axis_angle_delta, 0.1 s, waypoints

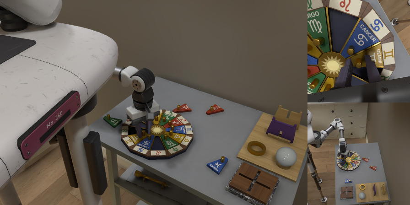R 489 -150 913, 0 0 -100, -78 63 0, 27. Base. Camera -270 -455 1609, 78 27 -57, 34 -94 1

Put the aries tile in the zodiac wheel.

position: 0.1 0.0 1.5; rotation: 0.39 -0.35 0.85 0.8
base: -0.1 0.0 0.0
